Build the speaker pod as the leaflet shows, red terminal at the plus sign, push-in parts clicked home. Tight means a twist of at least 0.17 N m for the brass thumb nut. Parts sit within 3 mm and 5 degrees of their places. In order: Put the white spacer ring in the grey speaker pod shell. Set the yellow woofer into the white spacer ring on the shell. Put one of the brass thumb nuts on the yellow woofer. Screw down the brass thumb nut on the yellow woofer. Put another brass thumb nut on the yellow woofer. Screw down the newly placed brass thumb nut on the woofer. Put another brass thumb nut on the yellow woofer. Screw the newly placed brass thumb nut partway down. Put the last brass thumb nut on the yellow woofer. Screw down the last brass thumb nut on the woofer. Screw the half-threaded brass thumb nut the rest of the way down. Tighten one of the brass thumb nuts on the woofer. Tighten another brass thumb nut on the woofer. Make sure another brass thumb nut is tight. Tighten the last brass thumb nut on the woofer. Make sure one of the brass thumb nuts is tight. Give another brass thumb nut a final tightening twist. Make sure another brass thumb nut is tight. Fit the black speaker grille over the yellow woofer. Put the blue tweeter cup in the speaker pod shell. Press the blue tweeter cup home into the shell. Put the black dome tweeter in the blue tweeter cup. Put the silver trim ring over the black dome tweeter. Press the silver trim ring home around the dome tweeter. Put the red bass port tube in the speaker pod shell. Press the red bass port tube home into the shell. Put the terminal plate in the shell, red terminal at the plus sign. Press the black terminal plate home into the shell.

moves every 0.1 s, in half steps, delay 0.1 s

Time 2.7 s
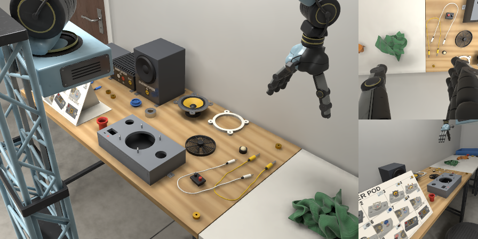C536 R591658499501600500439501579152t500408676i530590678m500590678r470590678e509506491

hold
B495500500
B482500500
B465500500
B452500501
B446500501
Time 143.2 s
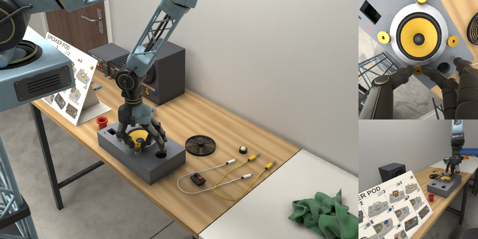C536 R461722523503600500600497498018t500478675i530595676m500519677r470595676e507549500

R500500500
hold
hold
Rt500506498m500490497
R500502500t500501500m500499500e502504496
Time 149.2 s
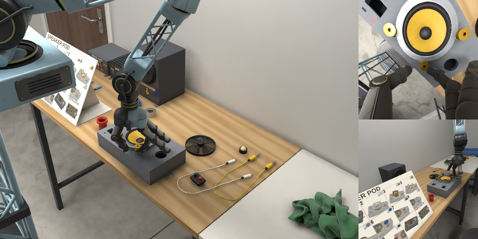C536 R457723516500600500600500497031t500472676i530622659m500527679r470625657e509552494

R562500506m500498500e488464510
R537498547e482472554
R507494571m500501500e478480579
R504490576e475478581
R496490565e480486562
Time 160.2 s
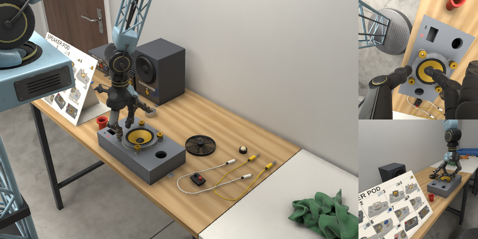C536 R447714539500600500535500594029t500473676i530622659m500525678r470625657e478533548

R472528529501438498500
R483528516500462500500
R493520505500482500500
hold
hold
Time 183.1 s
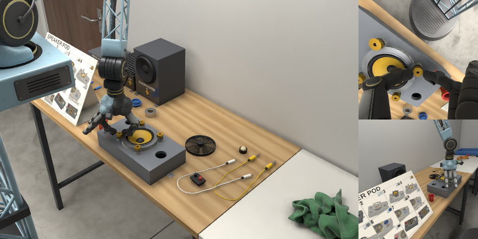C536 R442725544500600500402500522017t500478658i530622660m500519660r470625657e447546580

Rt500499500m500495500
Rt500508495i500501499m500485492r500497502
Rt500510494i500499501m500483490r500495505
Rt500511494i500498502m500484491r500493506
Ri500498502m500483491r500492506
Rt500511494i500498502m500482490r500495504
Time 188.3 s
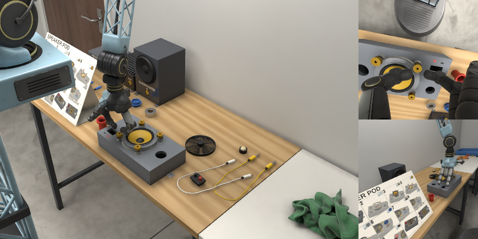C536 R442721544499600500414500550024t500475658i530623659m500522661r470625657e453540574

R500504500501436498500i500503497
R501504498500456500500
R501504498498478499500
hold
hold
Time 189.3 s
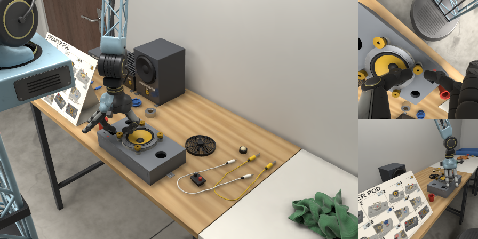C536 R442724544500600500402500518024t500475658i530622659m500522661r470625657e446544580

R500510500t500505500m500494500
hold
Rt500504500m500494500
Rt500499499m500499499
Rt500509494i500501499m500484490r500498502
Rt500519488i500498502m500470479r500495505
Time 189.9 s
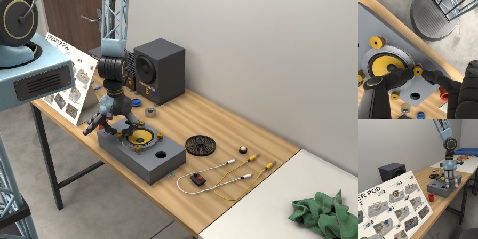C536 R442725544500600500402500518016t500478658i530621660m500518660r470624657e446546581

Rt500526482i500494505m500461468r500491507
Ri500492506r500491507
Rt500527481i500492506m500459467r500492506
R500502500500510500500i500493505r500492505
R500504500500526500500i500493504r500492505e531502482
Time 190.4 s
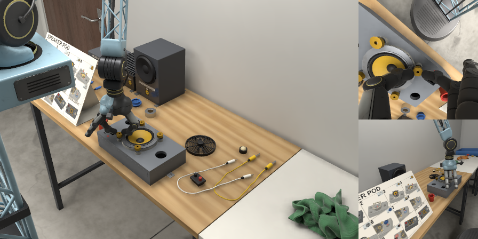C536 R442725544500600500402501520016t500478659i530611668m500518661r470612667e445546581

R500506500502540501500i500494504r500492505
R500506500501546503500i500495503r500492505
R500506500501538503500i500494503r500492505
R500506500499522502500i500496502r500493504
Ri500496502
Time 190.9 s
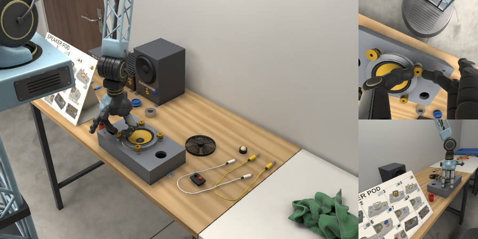C536 R442725544500600500411500546016t500479659i530602673m500518661r470600674e453545576

Ri500496502r500497501
hold
R500506500502508501500i500497501r500498501
R499506502502536501500i500497501r500497501
R499506502500560500500
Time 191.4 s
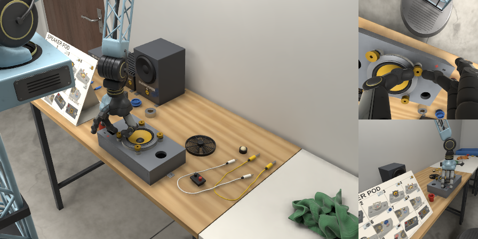C536 R442725544500600500416500553016t500478659i530597675m500517661r470596676e455545575

R499506502499552502500i500497501
hold
R499506502502508501500
hold
hold
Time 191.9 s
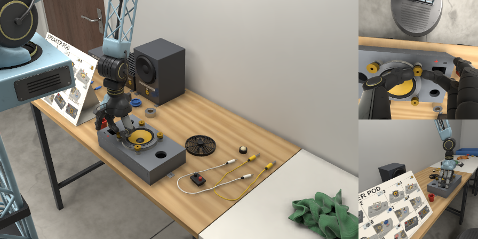C536 R443725544500600500429500570016t500478659i530594676m500517661r470594676e458544572

hold
R499506502502536501500
R499506502501564503500
R499506502501556503500
hold
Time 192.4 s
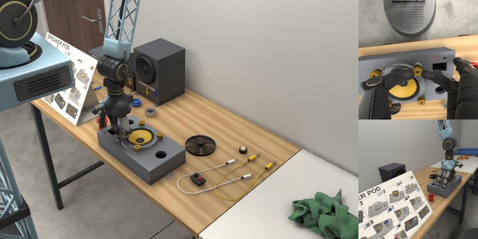C536 R443725544499600500450499587016t500479659i530594676m500518661r470594676e464544568

R499506502500510500500
R499506502500506500500
hold
R499506502502522501500
R498506504502554501500
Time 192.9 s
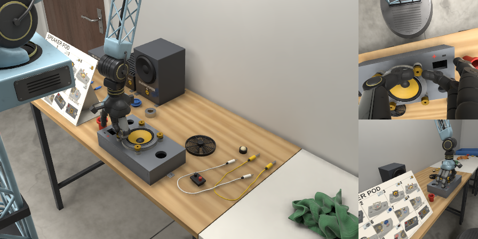C536 R443725544500600500455500589016t500478659i530594676m500517661r470594676e464544568

R498506504502562501500
R498506504502540501500
R498506504
hold
hold
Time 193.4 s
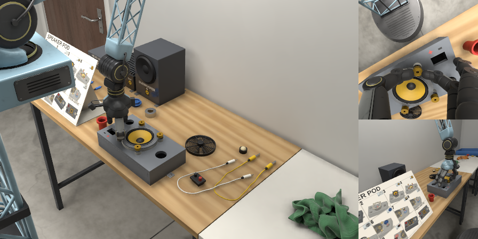C536 R443725544500600501479499598016t500478659i530594676m500518661r470594676e469545564

R498506504500538500500
R498506504500566500500
R500506504502558501500
hold
hold
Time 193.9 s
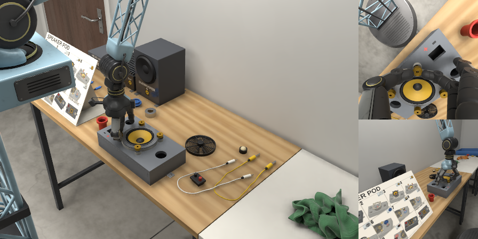C536 R443725544500600501509499600016t500478659i530594676m500517661r470594676e474545559

R497506505500504500500
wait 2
R496504504t500515491m500476486
Rt500501500m500499500
Rt500499500m500501500
R496504503
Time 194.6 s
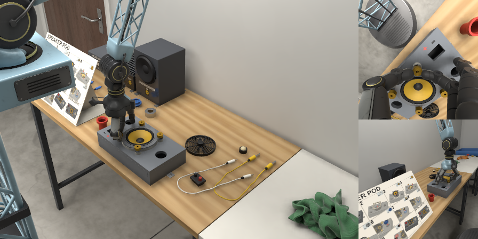C536 R443725544500600501511499599016t500477659i530594676m500517661r470594676e474545559

Rt500499500m500502500
Rt500499500m500502500
Rt500495500i500502499m500505500r500502499
Rt500496500i500515492r500515492
Rt500497499i500517491m500503499r500517491
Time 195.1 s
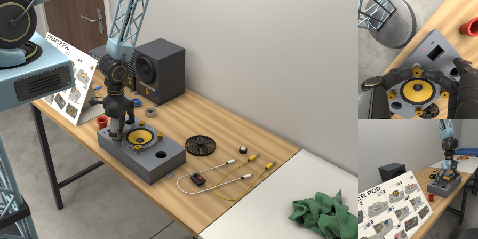C536 R443726544500600501511499599025t500473659i530598675m500521661r470598675e474546559

R500492500t500501499i500517490r500517490
R502476501t500503499i500515490r500515489
R513460511500484500500i500513490r500513490
R531452527500456500500i500510492r500510492
R549458545500430500500
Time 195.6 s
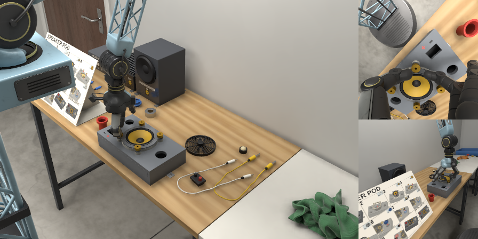C536 R445719546500600501499499600024t500475658i530622659m500522660r470621659e470537559

R559474556498414499500r500503498
R563494558498408499500
R564510559499408497500i500501499
R556522548501424498500
R538530532501450498500
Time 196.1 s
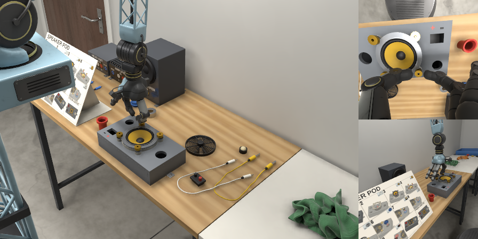C536 R460718561500600500431500572024t500475658i530624657m500522660r470625657e461532564

R519528516500474500500
R505516507
hold
hold
hold
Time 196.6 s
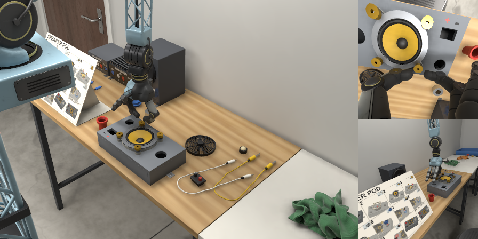C536 R462721563500600500423500564024t500475658i530625657m500522660r470625657e462536565

R500508500
R498514499
R498518499
R500516500t500501500m500498500
R500512500t500505500m500495500
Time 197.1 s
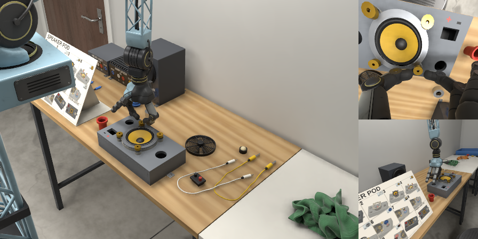C536 R462724563500600500423500564023t500476658i530625657m500522660r470625657e463539567

R500506500
R500502500m500495500
Rt500499500m500495500
Rt500508495i500497503m500485492r500498501
Rt500518489i500493506m500471480r500495504
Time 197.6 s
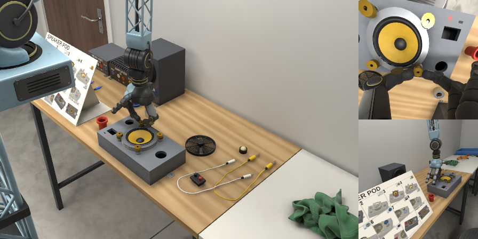C536 R462725563500600500423500564016t500478658i530624657m500518661r470624658e463540567

Rt500526482i500493506m500462468r500493506
Ri500492506r500492506
Rt500527481i500492506m500460467r500492506
R500502500500516500500t500527482i500492506r500492506
R500504500500546500500i500492505r500492505
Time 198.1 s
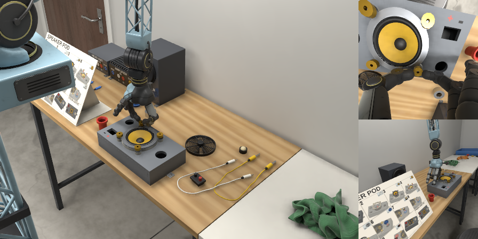C536 R462725563500600500425500566016t500479658i530613667m500518661r470613666e463540567

R500506500500568500500i500492505r500492505
R501506503500580500500t500527481i500492505r500492505
R499506502500582500500i500492505r500492505
R497506501502582501500i500492504r500492504
R497506501502582501500
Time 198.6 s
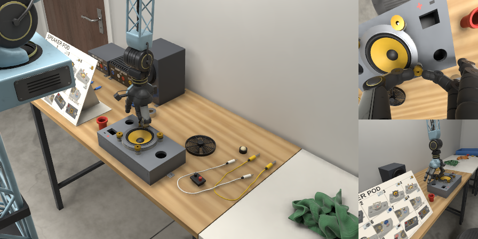C536 R462725563500600500477500597016t500479659i530601674m500518661r470601674e466540565

R499504502501582503500e530506475
R499506502499582502500i500496501r500496501
R496506503500584500500
R496504503500584500500e530508475
R500504504502584501500
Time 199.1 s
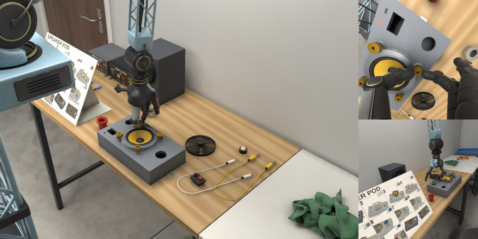C536 R462725562500600500543500590016t500478659i530594676m500518661r470594676e471540560

R501506503502566501500
R501506503502538501500
hold
hold
R500504504500536500500
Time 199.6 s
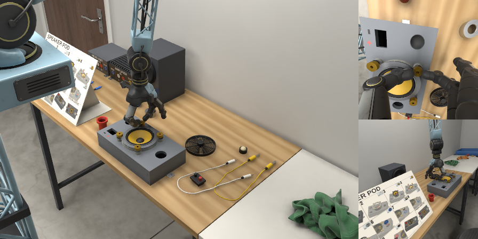C536 R463725562500600501567500575016t500479659i530594676m500518660r470594676e475541556

R500504504500564500500
R501506503500558500500
hold
hold
hold
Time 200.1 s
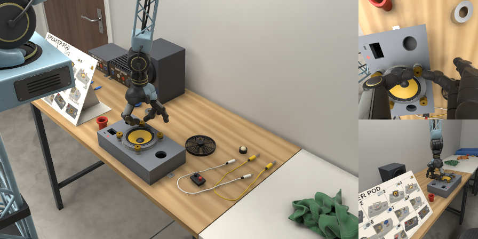C536 R463725562500600500586500552016t500478659i530594676m500518661r470594676e477541554

R500504504t500515491m500476486
Rt500499500m500499500
Rm500500501
Rt500499500m500501500
Rt500499500m500502500
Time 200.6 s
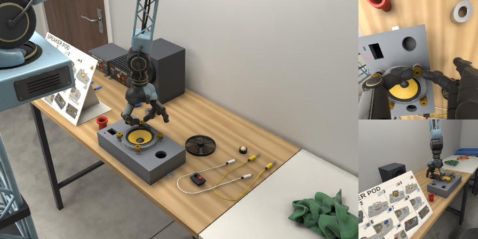C536 R463725563500600501586500551017t500477659i530594676m500518661r470594676e477541554

Rt500499500i500502499m500502500r500502499
Rt500495500m500506500
Rt500495500m500504500
Rt500495500
R501492498t500500499i500512494r500512494
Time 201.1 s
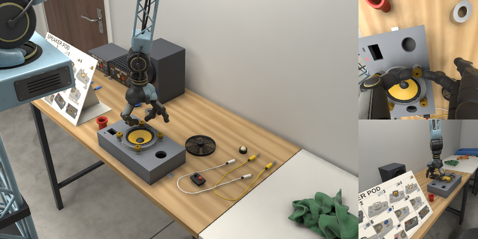C536 R463726563500600501586500550027t500472659i530596675m500523661r470596675e477542554

R501478498t500502500i500516491r500516491
R499462488500508500500t500503500i500521488r500521488
R499454470500518500500i500514491m500499500r500514491
R498458450500528500500i500512491r500512491
R501468440500534500500i500507494r500507494
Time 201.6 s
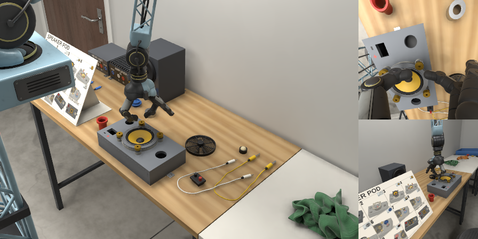C536 R463717558500600501591499541024t500475658i530619662m500522661r470619662e479533547

R498480436499538502500r500506495
R497488438499538502500t500501499i500503497
R496494436499538502500
R498498436500538500500
R499502435500538500500
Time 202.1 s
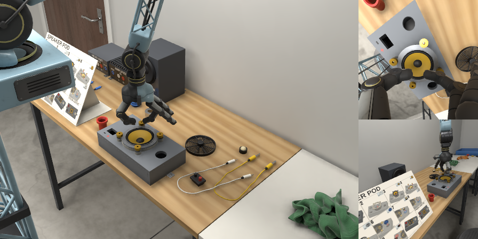C536 R462714542500600501600500509023t500476658i530624657m500522661r470625657e492534527

R498506436499538502500
R498514436499538502500
R498522436500536500500
R498530445500530500500
R500532464500520500500
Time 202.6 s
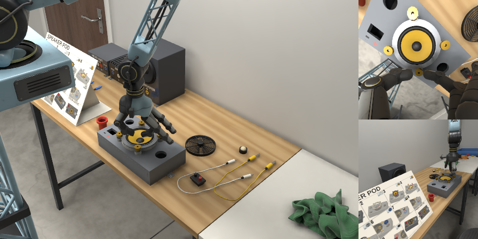C536 R462718526500600500598500478023t500476658i530624657m500522661r470625657e504543505

R499526484500512500500
R499514497
hold
hold
R500506496
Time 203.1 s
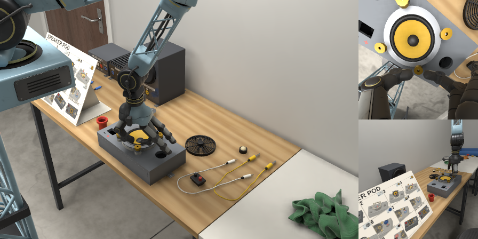C536 R461722524500600500596500473023t500476658i530624657m500522661r470625657e507548501

R502514492
R502518492
R500518496t500501500m500498499
R499512497t500505500m500494499
R500506500
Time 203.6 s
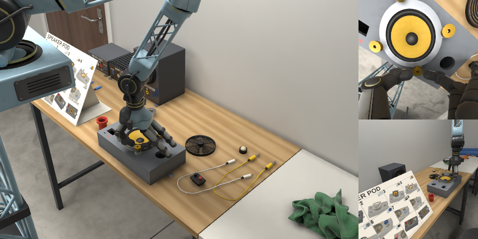C536 R461725523500600500596500473020t500477658i530624657m500520660r470625657e508552500

Rm500495500
Rt500499500m500499500
Rt500509494i500497503m500484491r500497503
R500502500t500519488i500495505m500470479r500494505
Rt500526482i500493506m500462469r500493506
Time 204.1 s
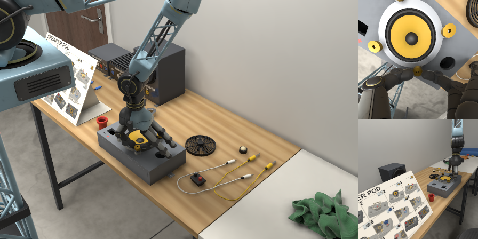C536 R462725523500600500596500473017t500478658i530623659m500518660r470622659e508552500

Ri500492506r500492506
Rt500527482i500492506m500460469r500492506
Ri500492506m500460468r500492506
Ri500492505r500492505
Rt500527481i500492505r500492505
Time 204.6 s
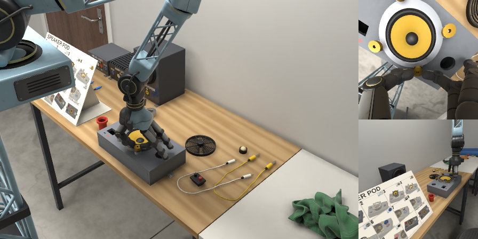C536 R462725523500600500596500473016t500478659i530610668m500518661r470610668e508552499

Ri500492505r500492505
Ri500492505r500492505
Ri500492505r500493504
hold
hold
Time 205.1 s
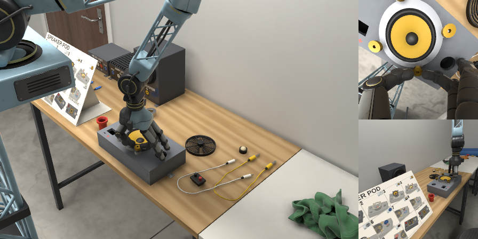C536 R462725523500600500596500473016t500478659i530599675m500518661r470600675e508552499

hold
Ri500500499r500498500
hold
Rr500498501
Ri500497501r500497501
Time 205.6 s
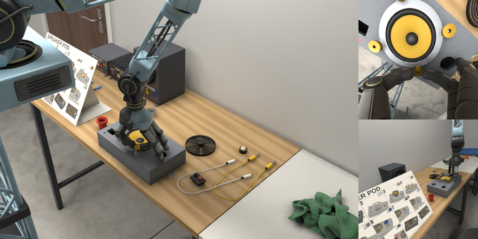C536 R462725523500600500596500473016t500478659i530598675m500518661r470597675e508552499

hold
hold
R500504500500530500500
R500506500500560500500
R501506498500578500500
